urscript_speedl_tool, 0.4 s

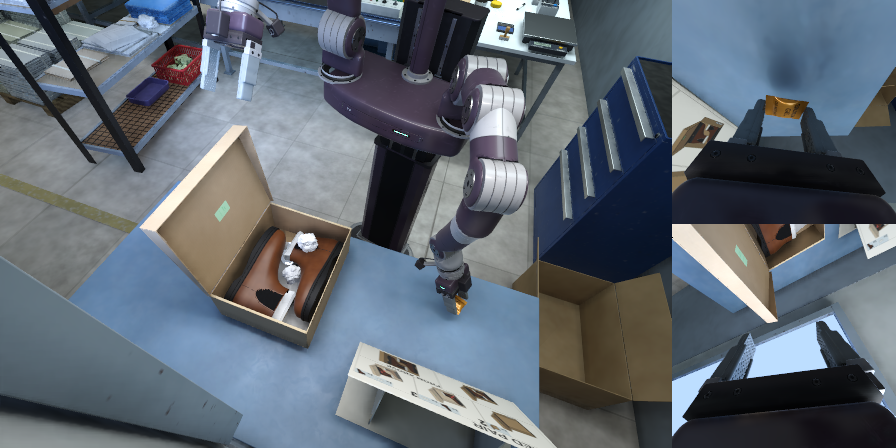R -192 348 564, -21 80 -57, 83 -15 -53, 86. L 380 879 380, 36 88 -31, 68 -2 73, 51. Base. Camera 1727, 3 80 59, 100 -4 0

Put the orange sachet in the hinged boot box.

speedl(in_tool([-0.001, -0.002, 0.001, 0.00, 0.00, 0.00]), a=5) # right
rq_move(21) # right
speedl(in_tool([0.061, -0.167, -0.178, 0.13, -0.09, 0.54]), a=5) # left
rq_move(120) # left
set_base([0.000, 0.000, 0.000])
